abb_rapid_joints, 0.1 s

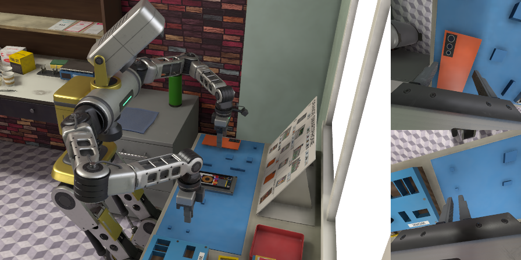R joints 102 59 -108 113 -88 80 -127, 405 -252 72, 0 0 -100, -1 100 0, 14. L joints 71 63 -80 112 79 -87 48, 401 275 26, 0 0 -100, -1 -100 0, 83. Torso joints 351. Base. Camera 658 -1200 994, -21 82 -53, 97 26 2
T_ROB_R: MoveAbsJ [101.6,58.9,-108.4,113.0,-87.7,79.8,-127.5], vmax, fine, tool0;
T_ROB_R: g_MoveTo 13.9;
T_ROB_L: MoveAbsJ [71.1,62.6,-80.1,111.8,79.4,-86.9,48.0], vmax, fine, tool0;
T_ROB_L: g_MoveTo 82.9;
Set_torso [351.3];
Set_base [0.0,0.0,0.0];

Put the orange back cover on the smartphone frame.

T_ROB_L: MoveAbsJ [70.5,62.3,-80.4,111.7,78.7,-86.3,48.3], vmax, fine, tool0;
Set_base [-0.1,0.0,0.0];
